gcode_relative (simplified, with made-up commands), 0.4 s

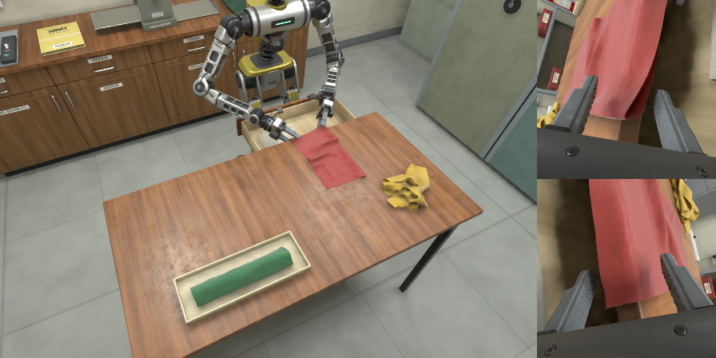R 489 -117 790, 75 58 -31, 38 0 93, 66. L 475 25 803, 73 -62 -30, -38 0 -93, 56. Base. Camera 1453 -721 1845, -58 28 -76, 43 90 1

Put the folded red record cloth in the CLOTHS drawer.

T1 G91 G1 X-3.4 Y-0.9 Z9.5 A0.0 B0.0 C0.0 S55.8
T2 G91 G1 X0.4 Y0.3 Z2.6 A0.0 B0.0 C0.0 S50.1
